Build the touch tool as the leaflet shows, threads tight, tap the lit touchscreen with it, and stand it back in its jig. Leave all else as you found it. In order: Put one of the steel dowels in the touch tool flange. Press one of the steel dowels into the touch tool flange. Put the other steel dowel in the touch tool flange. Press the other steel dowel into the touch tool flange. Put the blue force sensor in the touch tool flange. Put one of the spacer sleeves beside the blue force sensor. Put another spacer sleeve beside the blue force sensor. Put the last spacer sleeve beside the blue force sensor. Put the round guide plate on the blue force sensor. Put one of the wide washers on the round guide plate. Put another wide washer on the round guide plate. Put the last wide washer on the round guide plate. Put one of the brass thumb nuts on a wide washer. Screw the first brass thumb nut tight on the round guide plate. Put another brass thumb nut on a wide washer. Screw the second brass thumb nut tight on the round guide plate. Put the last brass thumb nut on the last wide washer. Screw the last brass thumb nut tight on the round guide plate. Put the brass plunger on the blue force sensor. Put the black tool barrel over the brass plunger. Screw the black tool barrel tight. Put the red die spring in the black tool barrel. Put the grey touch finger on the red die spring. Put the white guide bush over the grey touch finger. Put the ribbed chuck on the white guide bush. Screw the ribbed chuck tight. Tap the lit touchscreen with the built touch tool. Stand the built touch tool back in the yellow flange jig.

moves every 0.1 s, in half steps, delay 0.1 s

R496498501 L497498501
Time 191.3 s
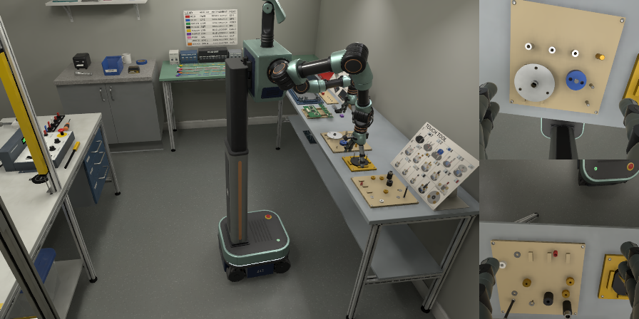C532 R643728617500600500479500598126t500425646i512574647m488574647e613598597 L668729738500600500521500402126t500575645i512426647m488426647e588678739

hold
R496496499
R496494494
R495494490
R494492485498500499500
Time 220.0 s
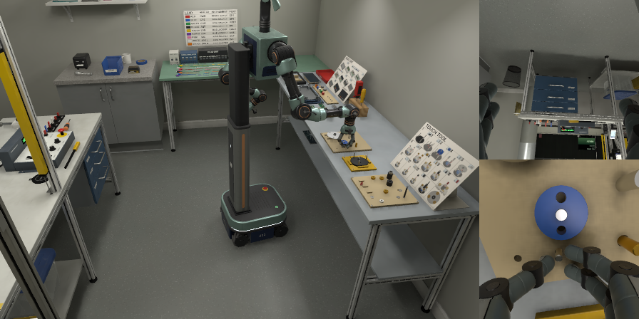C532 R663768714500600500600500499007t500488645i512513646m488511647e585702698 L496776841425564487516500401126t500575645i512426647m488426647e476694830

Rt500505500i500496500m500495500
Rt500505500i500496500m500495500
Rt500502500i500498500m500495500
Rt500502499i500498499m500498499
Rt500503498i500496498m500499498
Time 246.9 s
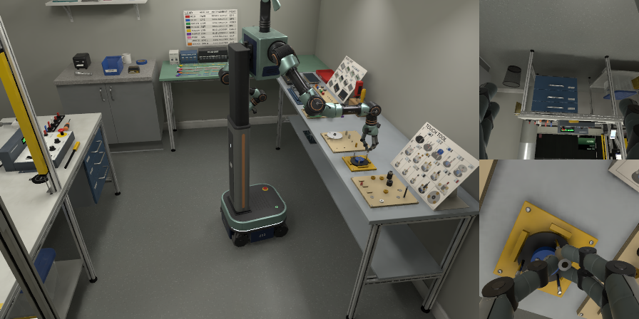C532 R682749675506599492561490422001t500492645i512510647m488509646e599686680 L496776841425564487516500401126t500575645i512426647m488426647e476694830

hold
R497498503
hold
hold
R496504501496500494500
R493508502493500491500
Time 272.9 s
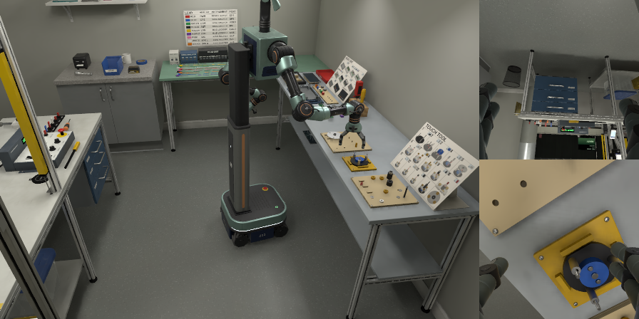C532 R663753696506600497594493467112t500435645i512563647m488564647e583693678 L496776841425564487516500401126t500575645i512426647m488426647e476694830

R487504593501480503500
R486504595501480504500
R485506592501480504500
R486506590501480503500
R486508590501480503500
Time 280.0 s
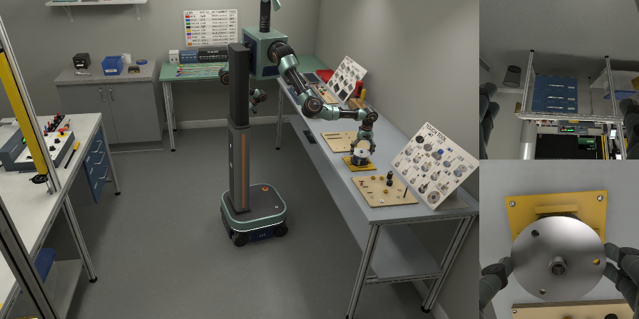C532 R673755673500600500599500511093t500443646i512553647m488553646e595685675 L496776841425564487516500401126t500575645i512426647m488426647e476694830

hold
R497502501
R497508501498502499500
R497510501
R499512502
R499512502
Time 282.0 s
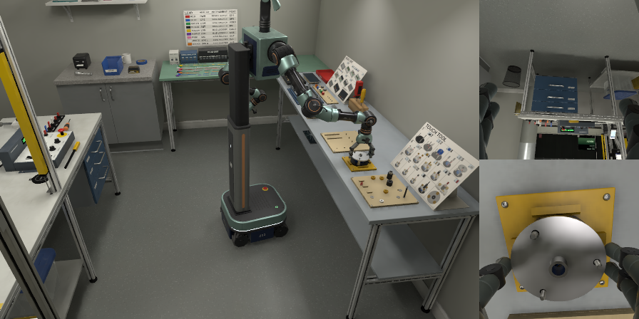C532 R673761673500600499600500510104t500438646i512559647m488559647e595687678 L496776841425564487516500401126t500575645i512426647m488426647e476694830

Rm500503500
hold
Rt500501500
R497492501
R497480501
R492466504501494498500
R481458512501484498500
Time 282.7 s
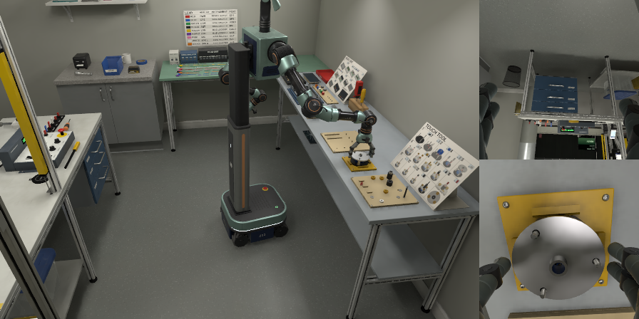C532 R673757673500600500599500511105t500438646i512560647m488561647e594686676 L496776841425564487516500401126t500575645i512426647m488426647e476694830

R460460529500464500500
R435464547499440502500
R418470560500422500500
R409478566500416500500
R412486565501418503500
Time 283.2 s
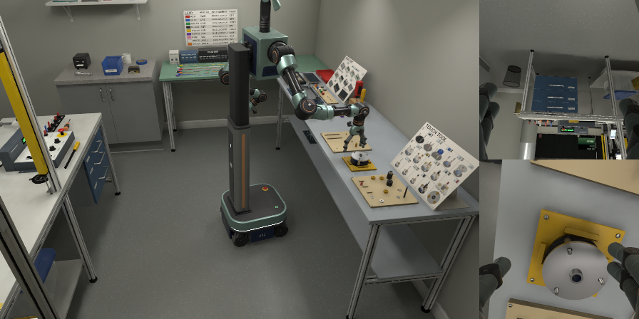C532 R659750683501600499584499554105t500438646i512560647m488561647e580683664 L496776841425564487516500401126t500575645i512426647m488426647e476694830

R418494560501424503500
R437502548502438501500
R455506533500456500500
R471510522499472502500
R485510514501484503500
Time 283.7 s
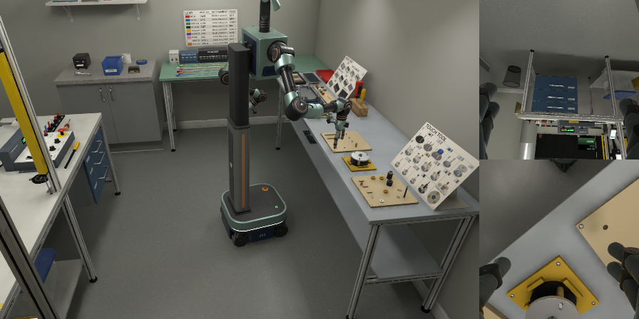C532 R642749696501600499543500590105t500438646i512560647m488561647e571683661 L495776841425565487516500401126t500575645i512426647m488426647e476694830

R494508506
R497504501500498500500
R497500501
hold
hold
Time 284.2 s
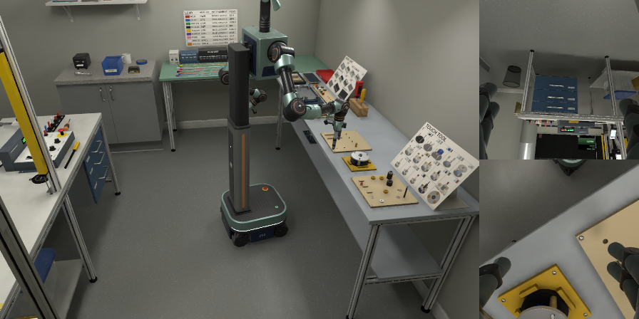C532 R641751697500600500538500592105t500438646i512560647m488561647e570684662 L496776841425565487516500401126t500575645i512426647m488426647e476694830

R500494500 L500494500
R500480500e501480498 L500482500e500482500
R500464500e500464500 L497466501e500464500
R499458502e499458502 L497460501e502456501
R497464501e499466502 L499466502e502464501
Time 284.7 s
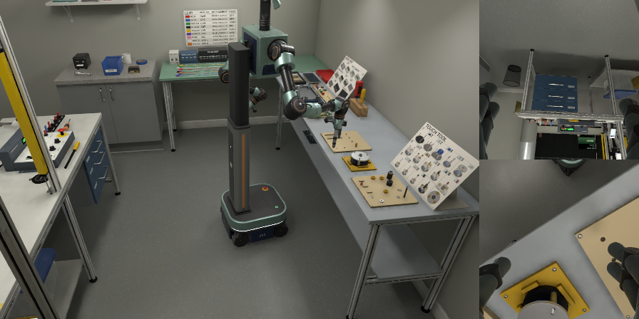C532 R641745697500600500538500592105t500438646i512560647m488561647e570678662 L495770841425564487516500401126t500575645i512426647m488426647e476689830

R497478501e500480500 L500480500e502480501
hold
hold
hold
B499498501
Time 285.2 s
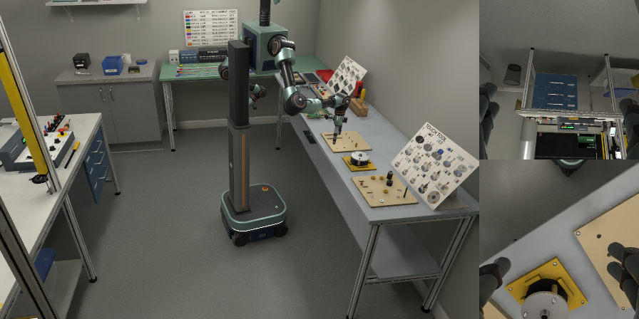C532 R641743697500600500539500592105t500438646i512560647m488561647e570675662 L496768840425565487516500401126t500575645i512426647m488426647e476686830

B496493503
B493486507
B489479510
B486473514
B482467517
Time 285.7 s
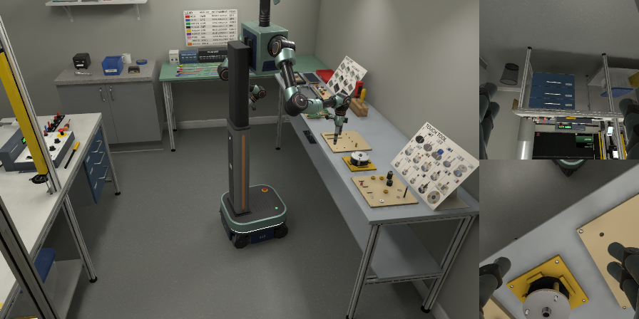C532 R641742693500600499536501593105t500438646i512560647m488561647e571675654 L493768834425564485518499402126t500575645i512426647m488426647e473686820

B480461520
B477455523
B475450525
B473446527
B471442529
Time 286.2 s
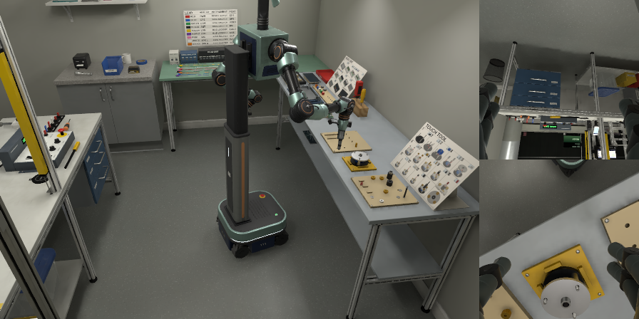C532 R643742675500600499528500596105t500438646i512560647m488561647e577675633 L483768802427564479527499404126t500575645i512426647m488426647e465686789

B469440531
B468437532
B467435533
B466432534
B465431535
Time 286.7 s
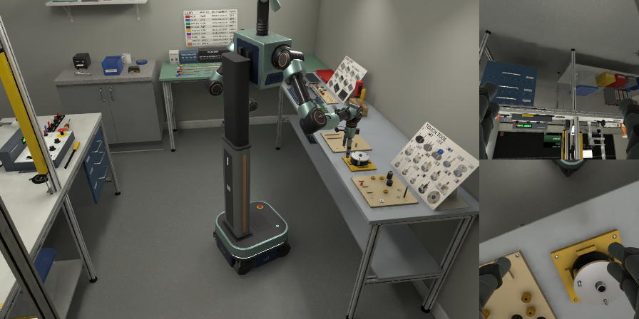C532 R648742656501600500518500598105t500438646i512560647m488561647e588675603 L475768765429565471537499407126t500575645i512426647m488426647e459686746

B466431535
B467433533
B467433534
B467435533
B469439531
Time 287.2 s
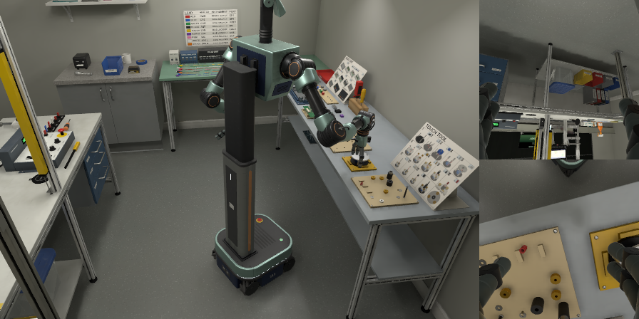C532 R656743633501600500506500600105t500438646i512560647m488561647e603675574 L472768720433565463548500412126t500575645i512426647m488426647e457686699

B471443529
B473446528
L499500504 B475451525
B477455523
B479460520
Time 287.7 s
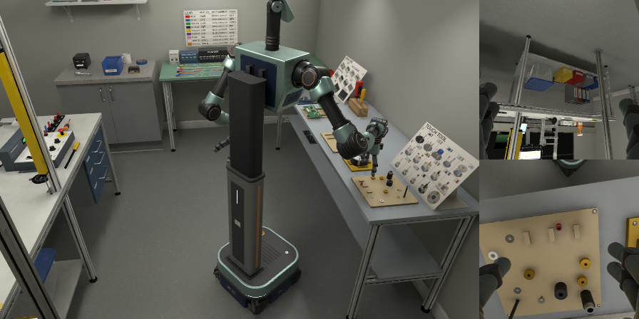C532 R665743615501600500496500600105t500438646i512560647m488561647e617675552 L472768684437565457557500418126t500575645i512426647m488426647e460686663

B483467516
B485473514
B489479511
B492486507
B496492504
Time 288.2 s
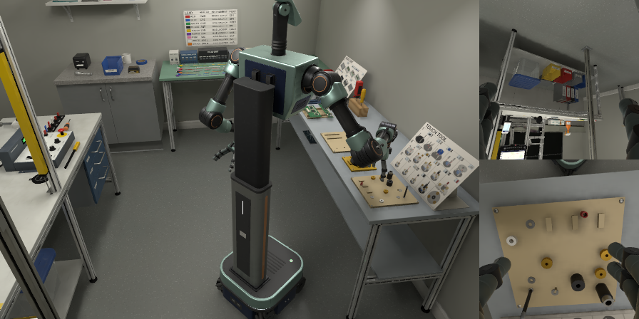C532 R670743606501600500490500600105t500438646i512560647m488561647e624675542 L474768664439565454561500421126t500575645i512426647m488426647e462686646

hold
hold
hold
hold
hold
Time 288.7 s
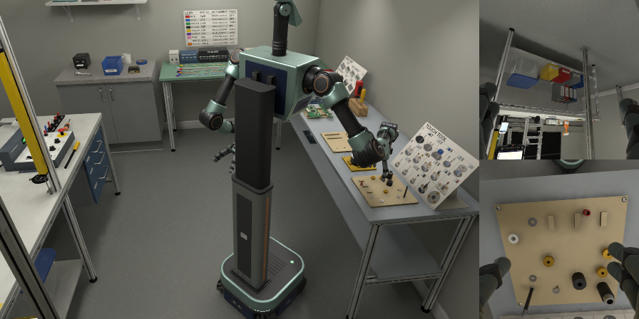C532 R671743606501600500490500599105t500438646i512560647m488561647e625675541 L474768663440564453561500421126t500575645i512426647m488426647e463686645

hold
Rt500499500i500501500m500501500
Rt500496500i500505500m500504500
Rt500491501i500509500m500508500
Rt500489500i500511500m500511500
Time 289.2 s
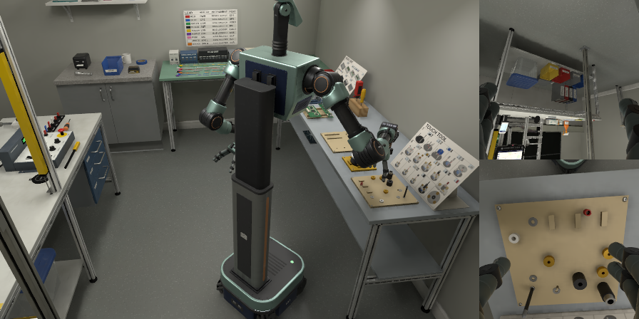C532 R671743605500600500490500599111t500436646i512563647m488563647e625675541 L475768663440565453561500421126t500575645i512426647m488426647e463686644

Ri500509500m500509500
Rt500495500
Rt500498500
hold
hold
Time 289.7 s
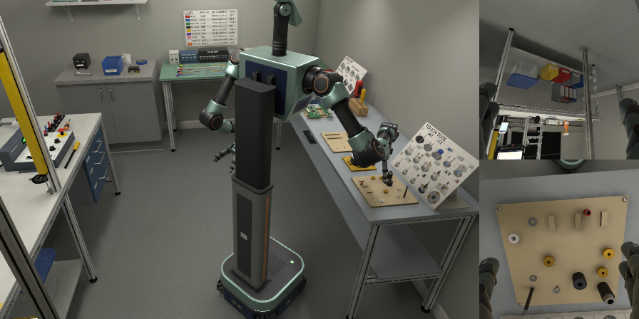C532 R671743605501600500490500599126t500425646i512574647m488574647e625675541 L475768663440565453561500421126t500575645i512426647m488426647e463686644

R499496502t500508500i500491500m500491500
Rt500512500i500488500m500488500
R504494501500502500500i500490499m500489499
R507494498500504500500t500509499i500491499m500490499
R513498498500506500500t500507499i500490499m500489499
R517502500500508500500t500506500i500489500m500488500
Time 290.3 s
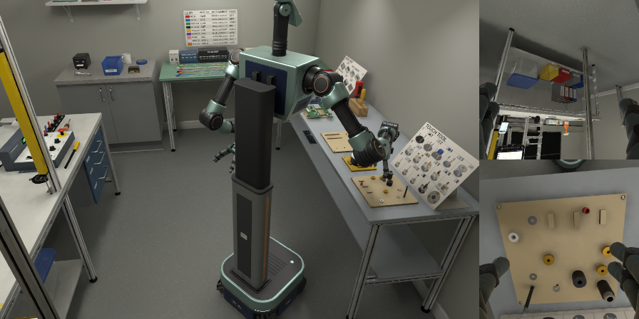C532 R672742606500600500492500600103t500439646i512559647m488559646e626675542 L474768663440565453561500421126t500575645i512426647m488426647e463686644

R521506501500510500500t500506500i500488500m500487500
R523508502500512500500t500507500i500488498m500487495
R527512501500514500500t500508500i500488494m500487491
R529516502500514500500t500508500i500488488m500486485
R532518500500516500500t500508498i500488486m500489488
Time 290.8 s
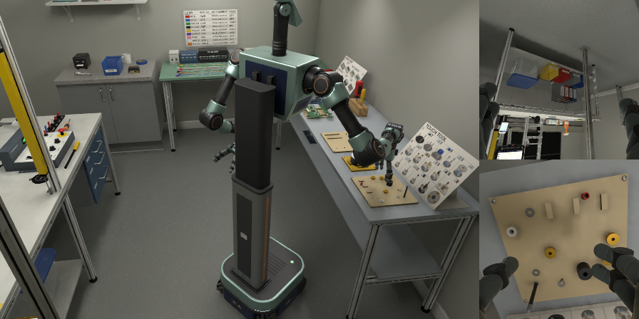C532 R679744606500600500502500600073t500449646i512541643m488538640e627678547 L474768663440565453561500421126t500575645i512426647m488426647e463686644

R536520500501516498500t500509494i500489490m500490493
R538522500501518498500t500509491i500490495m500490498
R538524500500518500500t500511487i500490498m500495499
R538526500500518500500t500511489i500494499m500495500
R538526500501518498500t500510493i500495500m500497500
